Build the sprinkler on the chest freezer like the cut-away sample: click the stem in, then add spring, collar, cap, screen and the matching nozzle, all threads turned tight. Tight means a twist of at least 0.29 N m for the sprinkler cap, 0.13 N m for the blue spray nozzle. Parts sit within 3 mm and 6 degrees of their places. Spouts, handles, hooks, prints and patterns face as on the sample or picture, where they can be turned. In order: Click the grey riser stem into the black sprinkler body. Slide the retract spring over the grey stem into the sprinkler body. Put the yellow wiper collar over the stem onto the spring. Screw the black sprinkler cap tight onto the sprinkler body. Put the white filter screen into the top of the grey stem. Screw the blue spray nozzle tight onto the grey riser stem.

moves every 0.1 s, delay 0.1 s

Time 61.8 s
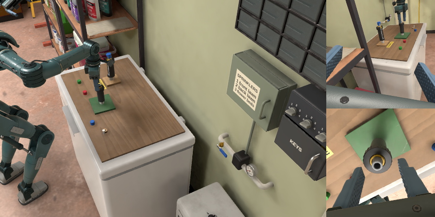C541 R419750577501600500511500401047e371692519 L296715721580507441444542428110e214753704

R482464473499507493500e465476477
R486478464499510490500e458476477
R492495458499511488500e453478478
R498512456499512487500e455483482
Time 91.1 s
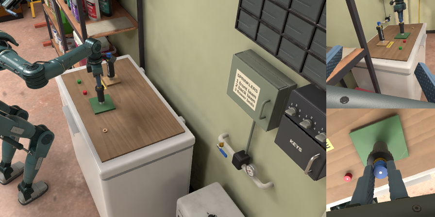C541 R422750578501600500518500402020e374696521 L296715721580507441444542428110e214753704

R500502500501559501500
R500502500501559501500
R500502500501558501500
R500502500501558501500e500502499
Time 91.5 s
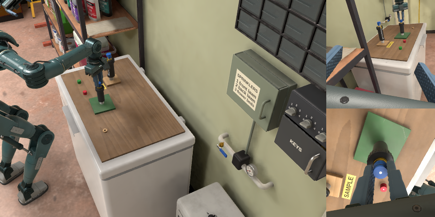C541 R422750578500600500438500422020e374695521 L296715721580507441444542428110e214753704

R500502500500559501500
R500502500500559500500
R500502500500558500500
R500502500500555501500
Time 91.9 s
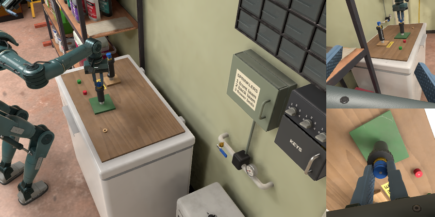C541 R422750578500600500400500495020e374696521 L296715721580507441444542428110e214753704

R500502500500535501500
R500502500500513500500
hold
hold
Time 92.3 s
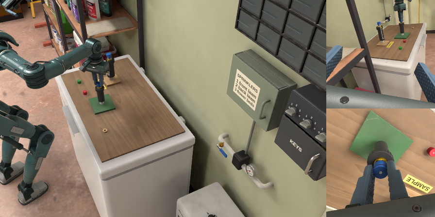C541 R422750578500600500407500536020e374695521 L296715721580507441444542428110e214753704

R500502500501500500513
hold
R500500500
hold
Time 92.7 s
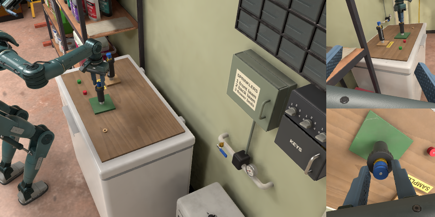C541 R422750578500600501407500536033e373695521 L296715721580507441444542428110e214753704

R500499500500496500500
R500500500500476500500
R500500500500454500500
R500500500500442500500
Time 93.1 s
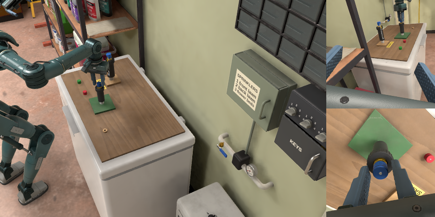C541 R422750578500600501401500513033e373695521 L296715721580507441444542428110e214753704

R500500500500440500500
R500500500500440500500
R500500500500440499500e500502499
R500500500500440499500
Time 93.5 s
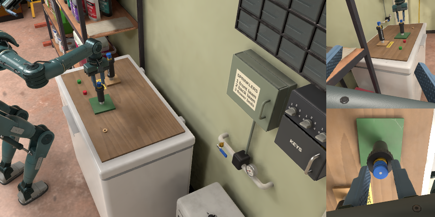C541 R422750578500600501426500433033e374695521 L296715721580507441444542428110e214753704

R500500500500439500500
R500500500500439500500
R500500500501440500500
R500500500501440500500
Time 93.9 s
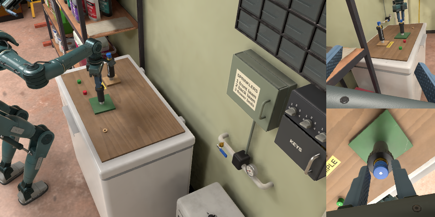C541 R422750578500600501504501400033e374696521 L296715721580507441444542428110e214753704

R500500500500440500500
R500500500500440499500
R500500500500440499500
R500500500500440500500e501503500
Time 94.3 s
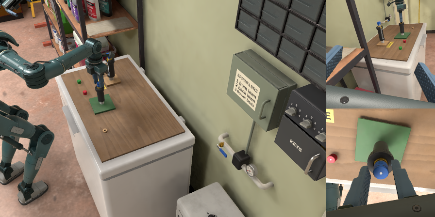C541 R422750578500600501579500439033e374695521 L296715721580507441444542428110e214753704

R500500500500440500500
R500500500501440500500
R500500500500440500500
R500500500500440500500
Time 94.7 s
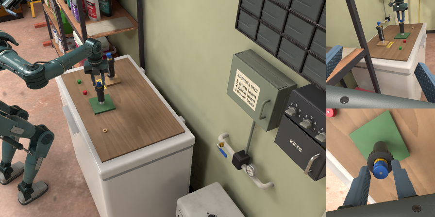C541 R422750578500600501598500521033e373696521 L296715721580507441444542428110e214753704

R500500500500444500500
R500499500500464500500
R500500500500486500467
hold
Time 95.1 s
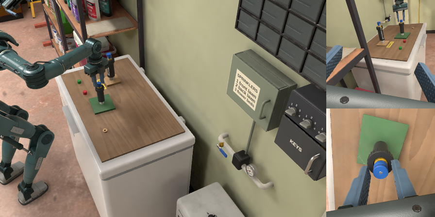C541 R422750578500600501565500576032e374696521 L296715721580507441444542428110e214753704

hold
hold
R500500500500501500500
R500501500500508500500
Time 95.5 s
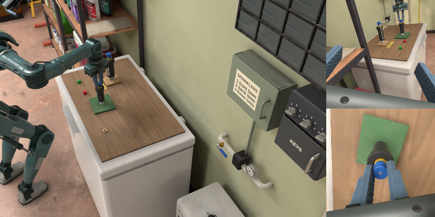C541 R422750578500600501565499576020e374696521 L296715721580507441444542428110e214753704

R500502500500517500500
R500503500500530500500
R500504500500542500500
R500504500500548501500
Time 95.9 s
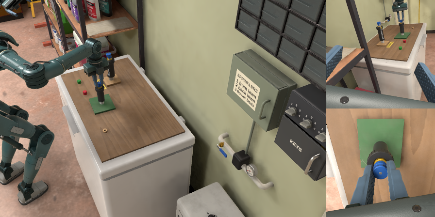C541 R422750578500600501586499552020e374695521 L296715721580507441444542428110e214753704

R500505500500549501500
R500506500500549501500e501503500
R500507500500550501500e500504499
R500508500500550501500
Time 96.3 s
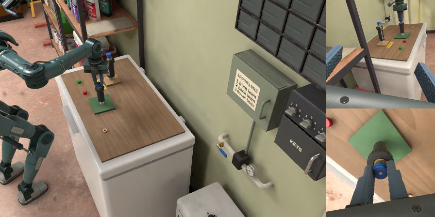C541 R422750578500600501599500483020e374696521 L296716721580506441444542428110e214753704

R500509500500546501500
R500509500500529501500
hold
R500509500500502501500
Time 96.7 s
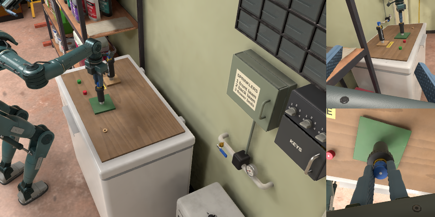C541 R422750578501600501577500436020e374696521 L296716721580506441444542428110e214753704

hold
R499509500500504501500
R499509500500523501500
R500509500500540501500
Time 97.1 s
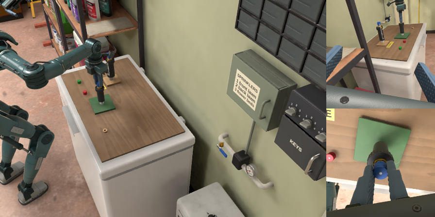C541 R422750578501600501573500432020e374696521 L296716721580506441444542428110e214753704

R500509500500532501500
hold
hold
hold
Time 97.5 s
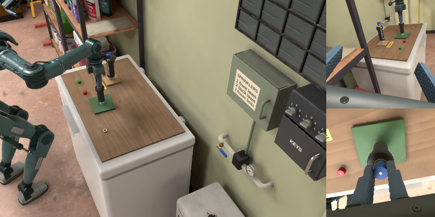C541 R423750578501600501545500411020e374696521 L296715721580506441444542428110e214753704

R499509500500514501500
R499509500500525501500
R499509500500521501500
hold
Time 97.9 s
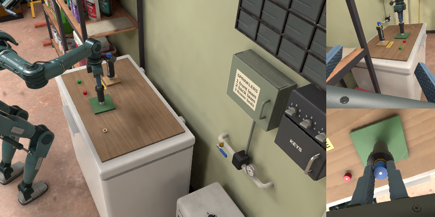C541 R422750578501600501524500403020e374696521 L296715721580506441444542428110e214753704

hold
hold
R500509500500514501500
R500509500500525501500
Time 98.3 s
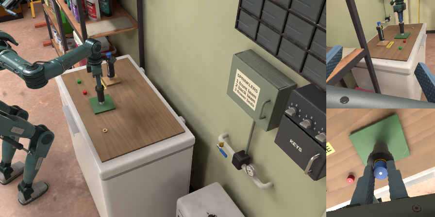C541 R422750578501600501521500402020e374696521 L296715721580506441444542428110e214753704

R499509500500521501500
hold
hold
hold
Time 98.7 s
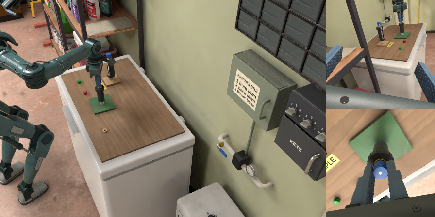C541 R422750578501600501499501400020e373695521 L296715721580506441444542428110e214753704

R500505500
R500501500500501501517
R499500500
hold
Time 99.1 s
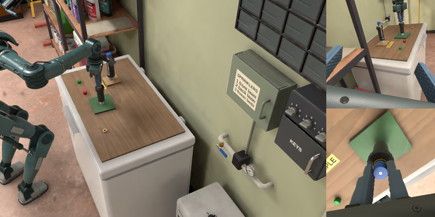C541 R423750578501600501498501400025e373696521 L296715721580507441444542428110e214753704

hold
hold
hold
R499488500
R495475500500500500540
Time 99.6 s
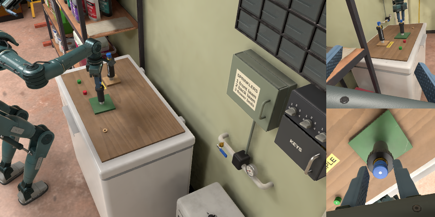C541 R422750578500600501497501400037e373695521 L296715721580507441444542428110e214753704

R484464499500500500540
R473460498500500500540
R463463498e487495488
R459471498
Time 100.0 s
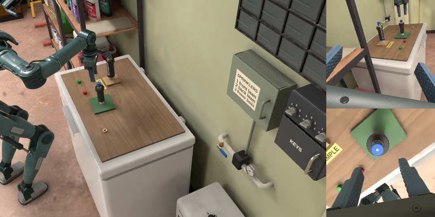C541 R416736578500600501497501400058e371693519 L296715721580507441444542428110e214753704

R463482498500500501500
R472491498
R485497499
hold
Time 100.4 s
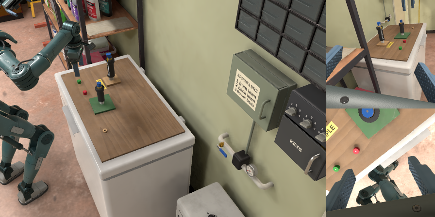C541 R401728577500600501497501400080e365692514 L296715721580507441444542428110e214753704

hold
hold
hold
hold
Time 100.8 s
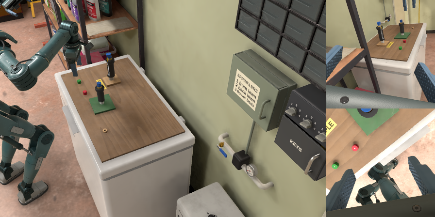C541 R400727577500600501497501400080e364691514 L296715721580507441444542428110e214753704

hold
hold
hold
hold
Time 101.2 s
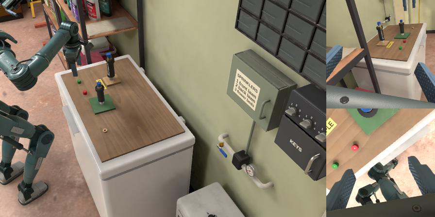C541 R400727577500600501497501400080e364691514 L296715721580507441444542428110e214753704

hold
hold
hold
hold
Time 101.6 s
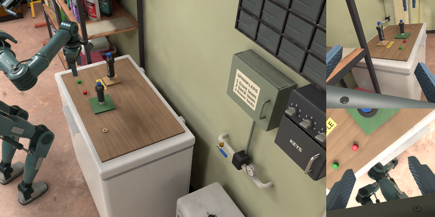C541 R400727577500600501497501400080e364691514 L296715721580507441444542428110e214753704

done
